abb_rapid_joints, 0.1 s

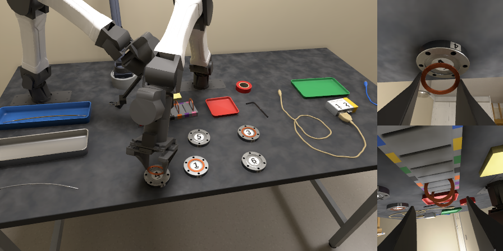R joints 63 19 103 17 66 -26, 230 142 889, -9 72 -69, -99 -13 0, 66. L joints 28 30 87 33 92 2, 484 78 861, 45 -21 -87, 44 90 1, 47. Camera 908 60 1393, -72 17 -67, 20 98 4
T_ROB_R: MoveAbsJ [62.5,19.1,103.4,16.6,65.6,-25.7], vmax, fine, tool0;
T_ROB_R: g_MoveTo 66.2;
T_ROB_L: MoveAbsJ [28.1,29.8,87.4,33.3,91.6,1.6], vmax, fine, tool0;
T_ROB_L: g_MoveTo 47.3;

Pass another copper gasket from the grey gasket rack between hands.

T_ROB_R: MoveAbsJ [63.6,22.1,102.7,13.7,66.2,-24.7], vmax, fine, tool0;
T_ROB_L: MoveAbsJ [28.1,29.9,88.4,32.4,92.2,2.9], vmax, fine, tool0;
T_ROB_L: g_MoveTo 45.5;
